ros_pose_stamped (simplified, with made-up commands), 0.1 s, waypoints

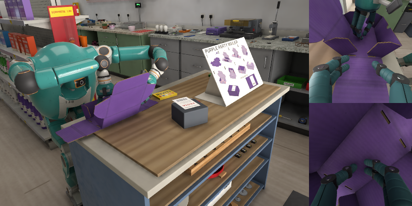R 514 -4 33, 12 -3 -99, 65 76 5, 15, tips 0 -16 146, 12 16 146, -12 16 146. L 513 154 55, 3 -81 -59, -100 -4 0, 53, tips 0 36 147, 12 -34 148, -12 -34 148. Base. Camera 1403 -489 513, -70 59 -41, 67 74 -5
right_pose: {position: {x: 0.5137, y: -0.0041, z: 0.0332}, orientation: {x: 0.348, y: 0.936, z: 0.005, w: 0.060}}
right_gripper: {position: 0.0152}
right_thumb: {thumb_x: 0.0000, thumb_y: -0.0164, thumb_z: 0.1457}
right_index: {index_x: 0.0115, index_y: 0.0162, index_z: 0.1464}
right_middle: {middle_x: -0.0115, middle_y: 0.0156, middle_z: 0.1464}
left_pose: {position: {x: 0.5125, y: 0.1541, z: 0.0553}, orientation: {x: 0.643, y: -0.617, z: 0.328, w: 0.314}}
left_gripper: {position: 0.0531}
left_thumb: {thumb_x: 0.0000, thumb_y: 0.0360, thumb_z: 0.1465}
left_index: {index_x: 0.0115, index_y: -0.0343, index_z: 0.1477}
left_middle: {middle_x: -0.0115, middle_y: -0.0342, middle_z: 0.1479}
base: {forward: 0.0000, left: 0.0000, turn_left: 0.000}

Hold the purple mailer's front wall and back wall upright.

right_pose: {position: {x: 0.5139, y: -0.0040, z: 0.0247}, orientation: {x: 0.352, y: 0.934, z: 0.007, w: 0.060}}
right_gripper: {position: 0.0198}
right_thumb: {thumb_x: 0.0000, thumb_y: -0.0207, thumb_z: 0.1478}
right_index: {index_x: 0.0115, index_y: 0.0156, index_z: 0.1471}
right_middle: {middle_x: -0.0115, middle_y: 0.0162, middle_z: 0.1471}
left_pose: {position: {x: 0.5143, y: 0.1543, z: 0.0550}, orientation: {x: 0.643, y: -0.617, z: 0.328, w: 0.314}}
left_gripper: {position: 0.1125}
left_thumb: {thumb_x: 0.0000, thumb_y: 0.0779, thumb_z: 0.1406}
left_index: {index_x: 0.0115, index_y: -0.0728, index_z: 0.1432}
left_middle: {middle_x: -0.0115, middle_y: -0.0716, middle_z: 0.1439}
base: {forward: -0.0003, left: 0.0001, turn_left: 0.000}
